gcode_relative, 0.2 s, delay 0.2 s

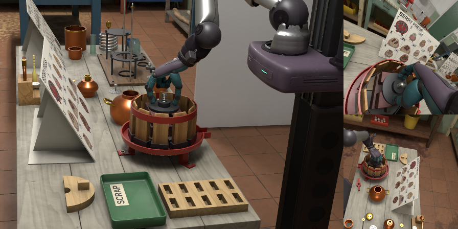R 431 4 172, 0 0 -100, 90 -44 0, 50, tips 15 14 124, 24 79 125, 6 80 125, -10 40 66, -21 39 60. Base. Camera 832 1543 799, -25 -89 -39, -97 24 6

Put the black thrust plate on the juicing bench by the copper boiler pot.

G91 G1 X0.0 Y0.0 Z0.0 A0.0 B0.0 C0.0 S43.3
M100 (thumb) 0.2 4.8 0.0
M100 (index) -0.3 -5.3 0.3
M100 (middle) 0.2 -5.7 -0.2
